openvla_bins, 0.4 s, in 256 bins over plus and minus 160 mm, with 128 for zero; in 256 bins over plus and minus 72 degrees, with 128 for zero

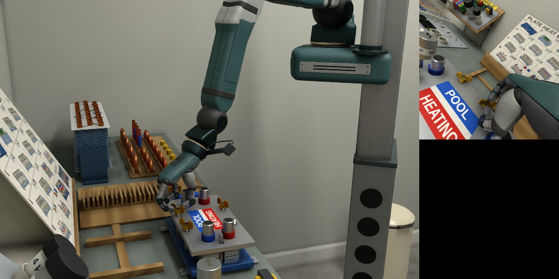R -77 168 1070, 3 99 12, -85 9 -52, 8, tips 18 31 107, 18 62 109, 7 45 62. Base. Camera 526, 0 -96 -28

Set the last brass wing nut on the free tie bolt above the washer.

127 123 127 128 128 128 23 128 129 128 128 129 127 128 129 134 128 128 128
